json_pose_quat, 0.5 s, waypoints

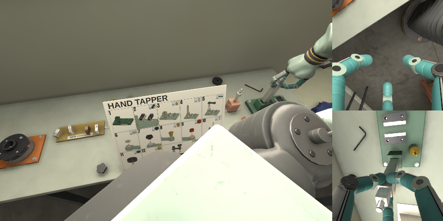R 109 -729 184, 18 -9 -98, -39 91 -16, 16, tips 0 -12 144, 8 1 143, -23 15 146. L 376 285 319, 0 0 -100, -51 -86 0, 59, tips 0 37 146, 32 -18 147, -33 -19 147. Base. Head -42 54. Camera 77 -52 651, 44 -39 -81, -67 -74 0
{"right": {"position": [0.109, -0.729, 0.184], "rotation": [0.080, -0.207, 0.973, -0.063], "gripper": 0.016, "thumb": [0.000, -0.012, 0.144], "index": [0.008, 0.001, 0.143], "middle": [-0.023, 0.015, 0.146]}, "left": {"position": [0.376, 0.285, 0.319], "rotation": [0.001, 0.964, -0.266, 0.000], "gripper": 0.059, "thumb": [0.000, 0.037, 0.146], "index": [0.032, -0.018, 0.147], "middle": [-0.033, -0.019, 0.147]}, "base": [0.000, 0.000, 0.000], "head": [-0.731, 0.942]}

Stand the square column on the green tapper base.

{"right": {"position": [0.109, -0.728, 0.178], "rotation": [0.076, -0.207, 0.974, -0.058], "gripper": 0.002, "thumb": [-0.001, -0.007, 0.141], "index": [-0.009, 0.006, 0.135], "middle": [0.002, -0.001, 0.131]}, "left": {"position": [0.375, 0.285, 0.320], "rotation": [0.002, 0.964, -0.266, 0.001], "index": [0.033, -0.018, 0.147], "middle": [-0.032, -0.019, 0.147]}}
